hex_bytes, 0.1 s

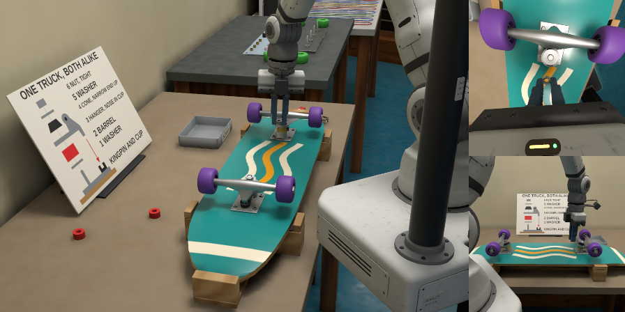R 96 530 1330, -4 100 -4, 100 4 -5, 13. Base. Camera 1489, -1 43 90, 100 3 0

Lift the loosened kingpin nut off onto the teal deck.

7D77F78AE7E38308A5EBD800800800
